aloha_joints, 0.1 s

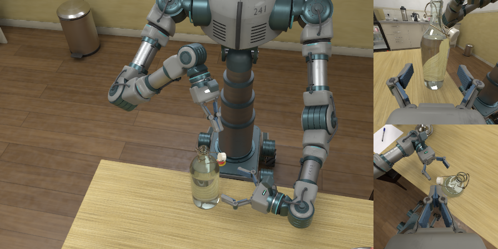R joints 53 25 -46 137 -138 100 40, 434 -24 1039, 57 42 -71, 60 -80 1, 0. L joints 48 10 -26 46 -69 99 -94, 533 27 903, -34 -94 -6, -94 34 0, 96. Torso joints 353. Camera 1165 79 1896, -64 -17 -75, -19 98 -6
[0.842, 0.174, -0.454, 0.806, -1.204, 1.723, -1.634, 1.00, 0.924, 0.441, -0.800, 2.386, -2.407, 1.746, 0.689, 0.00, 0.353]

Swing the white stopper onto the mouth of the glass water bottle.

[0.830, 0.156, -0.464, 0.820, -1.212, 1.697, -1.632, 1.00, 0.888, 0.461, -0.816, 2.387, -2.439, 1.709, 0.677, 0.00, 0.353]
